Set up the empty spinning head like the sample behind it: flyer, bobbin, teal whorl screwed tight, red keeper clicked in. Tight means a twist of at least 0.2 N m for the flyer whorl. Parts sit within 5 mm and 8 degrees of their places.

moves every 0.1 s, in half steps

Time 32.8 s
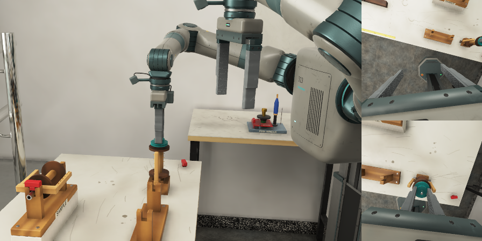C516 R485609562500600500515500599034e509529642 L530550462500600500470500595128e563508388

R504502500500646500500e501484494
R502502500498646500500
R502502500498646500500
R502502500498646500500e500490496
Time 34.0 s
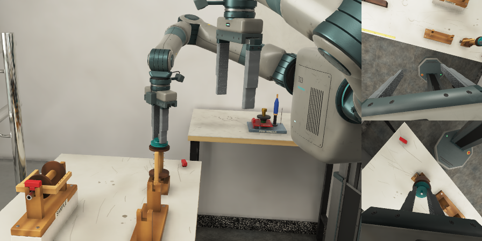C516 R485609562499600500548500412034e510521640 L530550462500600500470500595128e563508388

R502500500498648500500
R502500500498646500500e501482490
R502500500498646500500
R502500500498646500500
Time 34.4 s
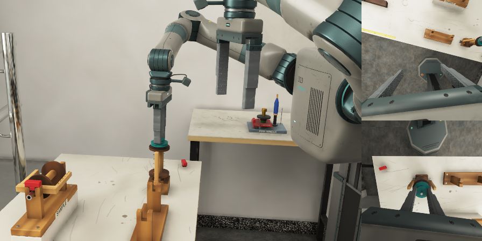C516 R485609562500600500467500405034e510517639 L530550462500600500470500595128e563508388

R502500500498646500500e501480488
R502500500498646500500
R502500500498646500500
R502500500500638500500e502476486
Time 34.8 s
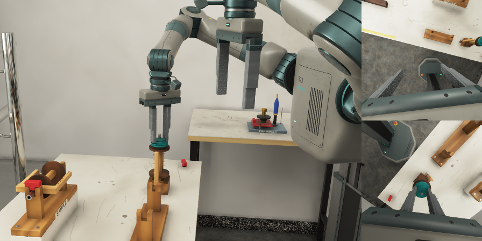C516 R485610562500600500408500461034e511514638 L530550462500600500470500595128e563508388

R502500500500598500500
R502500500500554500511
R502498500
R502496500500498500500
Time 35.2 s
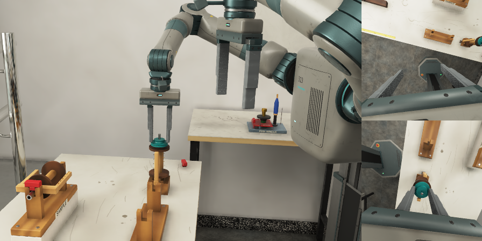C516 R485610562500600500400500503045e512511636 L530550462500600500470500595128e563508388

R502496500500456500500
R502496500500410500500
R502498500500376502500e495524507
R502498502500360502500
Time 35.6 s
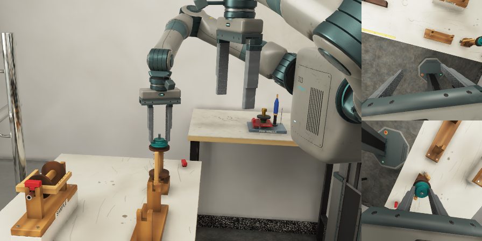C516 R485609562500600500407500464045e511513637 L530550462500600500470500595128e563508388

R502498500500356502500
R502498500500354500500e493524505
R502498500500354500500
R502498500500354500500
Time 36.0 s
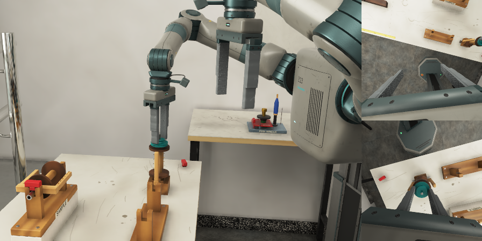C516 R485609562500600500463500407045e511517639 L530550462500600500470500595128e563508388

R502498500500354502500e494522503
R504500500500354502500
R504498500500354502500
R504500500500356500500e494520501
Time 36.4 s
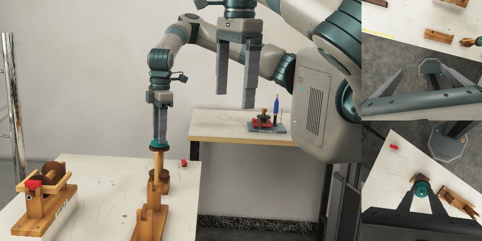C516 R485609562500600500544500410045e510521641 L530550462500600500470500595128e563508388

R502498500500356500500
R500498500500354500500
R502498500500354502500e496518501
R502500500500354502500
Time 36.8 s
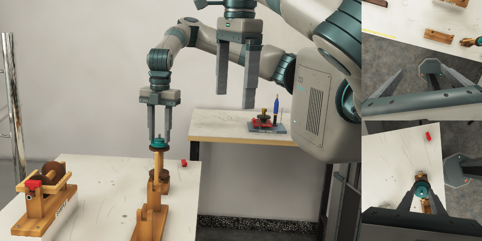C516 R485609562500600500596500472045e509524641 L530550462500600500470500595128e563508388

R504498500500354502500
R504498500502354500500e494516499
R502498500502354500500
R500498500500354500500e495512495
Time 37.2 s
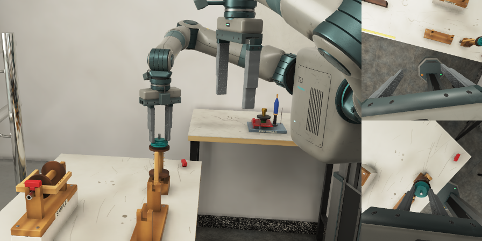C516 R485609562500600500590500544045e509527642 L530550462500600500470500595128e563508388

R502500500500354500500
R502498500500354500500
R502498500500356500500e496516501
R502498500500356502500
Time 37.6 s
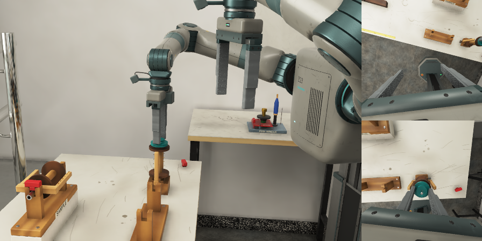C516 R485609561500600500518500598045e509529642 L530550462500600500470500595128e563508388

R502498500500354502500e496512498
R504500500502354502500
R502498500502354500500
R502498500502362500500e496510500
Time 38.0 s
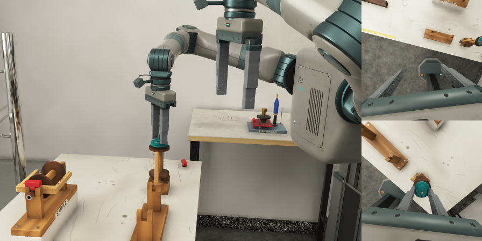C516 R485609561500600500439500580045e508531643 L530550462500600500470500595128e563508388

R502498502500400500500
hold
hold
hold
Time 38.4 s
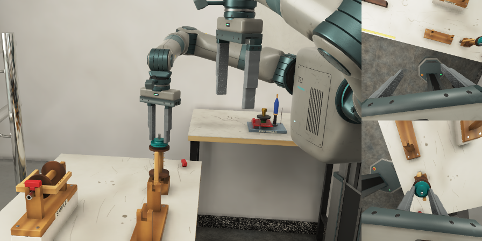C516 R485609562500600500412500547045e508532643 L530550462500600500470500595128e563508388

hold
hold
R502498498500546500482
R502498498500592500500
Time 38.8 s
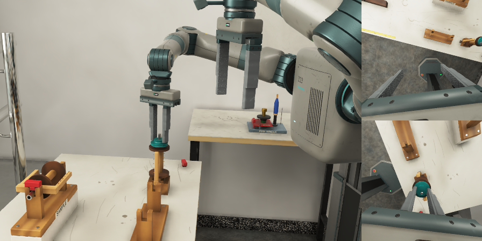C516 R485609562500600500418500557034e508532643 L530550462500600500470500595128e563508388

R502498500500628500500e499490494
R502498500500640500500
R502498500500644500493e500486496
R502498500500646500500
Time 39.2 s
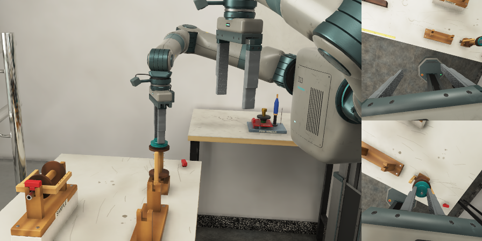C516 R485609562500600500482500598034e508530643 L530550462500600500470500595128e563508388

R502498500500646500500e500484496
R502498500500646500500
R502498500500646500500e501482494
R502500500500646500500
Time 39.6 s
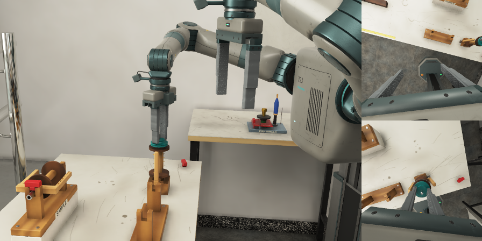C516 R485609562500600500561500579034e509528642 L530550462500600500470500595128e563508388

R502500500500646500500
R502500500498646500500e501488494
R502500500498644500500
R502500502500644500500
